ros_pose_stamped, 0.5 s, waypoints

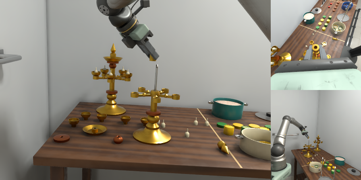R 585 -67 301, -17 -71 -69, -97 23 0, 22. Base. Camera -4 566 376, 71 -67 -23, -68 -73 5
pose: {position: {x: 0.5851, y: -0.0667, z: 0.3006}, orientation: {x: 0.569, y: -0.720, z: 0.246, w: 0.311}}
gripper: {position: 0.0217}
base: {forward: 0.0000, left: 0.0000, turn_left: 0.000}

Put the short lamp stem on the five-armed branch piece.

pose: {position: {x: 0.5807, y: -0.0852, z: 0.2928}, orientation: {x: 0.569, y: -0.720, z: 0.247, w: 0.311}}
gripper: {position: 0.0000}
